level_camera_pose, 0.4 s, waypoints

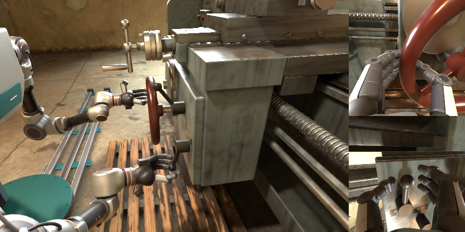R -21 529 579, 86 21 47, -49 5 87, 47, tips 0 -33 145, 23 31 147, 0 31 147, -23 30 147. L -123 413 957, 99 0 15, 15 5 -99, 23, tips 0 23 144, 23 -14 147, 0 -17 147, -23 -16 147. Camera 989, -1 48 88, 100 2 0
R495632395586521547451505587047t500500500i500500500m500500500r500500500 L469603489599500515515505401023t500500500i500500500m500500500r500500500

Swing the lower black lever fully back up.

R495632395586521547451505587046 L469615488599500515515472405008t500478491i500515494m500515494r500516494
